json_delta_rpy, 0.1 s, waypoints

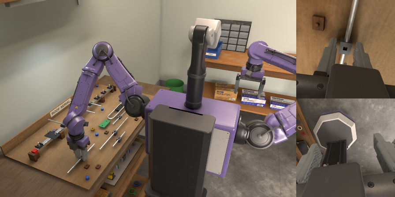R 380 -189 300, 0 0 -100, 0 -100 0, 94. L -85 485 40, 0 0 -100, -1 100 0, 32. Base. Camera -698 -145 859, 78 35 -52, 40 -92 -1

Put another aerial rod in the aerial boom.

{"right": {"position": {"x": 0.2, "y": -0.1, "z": -0.1}}, "left": {"position": {"x": 0.0, "y": 0.0, "z": 8.0}, "grip": 0.00}, "base": {"forward": 0.0, "left": 0.0, "turn_left": -0.1}}
